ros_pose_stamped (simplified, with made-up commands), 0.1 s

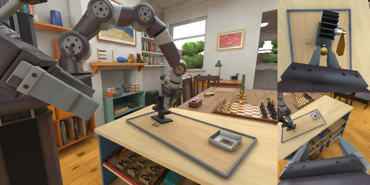R 372 53 277, 36 70 -62, 88 -47 -3, 94. L 241 589 116, -34 16 -93, 43 90 0, 24. Base. Camera 586 -56 326, -65 74 -18, 76 65 -3
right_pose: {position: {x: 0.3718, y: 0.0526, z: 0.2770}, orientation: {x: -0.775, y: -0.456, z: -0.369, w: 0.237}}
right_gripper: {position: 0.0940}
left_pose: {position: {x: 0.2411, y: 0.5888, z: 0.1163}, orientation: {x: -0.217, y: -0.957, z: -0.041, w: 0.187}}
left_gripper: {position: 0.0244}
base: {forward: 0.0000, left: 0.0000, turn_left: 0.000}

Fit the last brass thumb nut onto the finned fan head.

right_pose: {position: {x: 0.3717, y: 0.0527, z: 0.2770}, orientation: {x: -0.775, y: -0.455, z: -0.369, w: 0.237}}
left_pose: {position: {x: 0.2312, y: 0.5941, z: 0.1160}, orientation: {x: -0.217, y: -0.957, z: -0.041, w: 0.187}}
left_gripper: {position: 0.0195}
base: {forward: 0.0000, left: -0.0002, turn_left: 0.000}
